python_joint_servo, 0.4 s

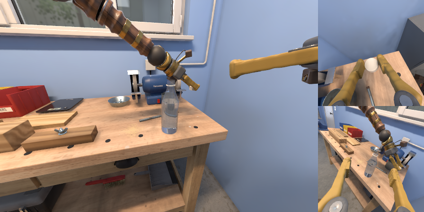R joints 123 26 37 110 70 -34 30, 457 30 257, 10 97 -24, 100 -10 1, 97. L joints 113 32 36 80 19 -14 92, 665 173 165, 56 -58 -59, -72 -69 -1, 32. Torso joints 470. Camera 169 49 270, 78 49 -39, 53 -85 -1
right.servo_j([2.150, 0.451, 0.652, 1.921, 1.225, -0.585, 0.521])
right.gripper.move(0.097)
left.servo_j([1.975, 0.564, 0.637, 1.398, 0.326, -0.240, 1.604])
left.gripper.move(0.032)
torso.move(0.470)

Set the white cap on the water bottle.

right.servo_j([1.874, 0.307, 0.757, 1.976, 2.213, -0.619, -0.465])
left.servo_j([2.359, 0.609, 0.459, 1.866, 0.439, 0.159, 1.795])
left.gripper.move(0.015)
